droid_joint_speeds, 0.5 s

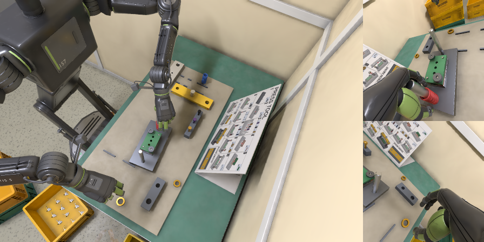R joints 107 76 -111 114 73 -52 32, 479 -331 182, 0 0 -100, 98 20 0, 48, tips 15 15 124, 24 79 126, 6 79 125, -10 40 66, -21 39 59. L joints 90 30 -110 102 64 -37 43, 479 9 87, -6 -5 -100, -70 71 0, 42, tips 15 -18 125, 24 -75 125, 6 -75 125, -10 -41 64, -21 -39 59. Torso joints 479. Base. Camera 719 -380 972, -16 44 -88, 89 46 7

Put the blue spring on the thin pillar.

[0.00, 0.00, 0.00, 0.00, 0.00, 0.00, 0.00, 0.50, 0.000, 0.000, 0.000, 0.000, 0.000, 0.000, 0.000, 0.000, 0.000, 0.000, 0.000, 0.000, 0.000, 0.000, 0.000, 0.08, 0.02, 0.04, 0.05, 0.10, -0.06, -0.03, 0.56, 0.000, 0.000, 0.000, 0.000, 0.000, 0.000, 0.000, 0.000, 0.000, 0.000, 0.002, 0.005, 0.000, 0.000, 0.000, 0.000, 0.000, 0.000, 0.000]
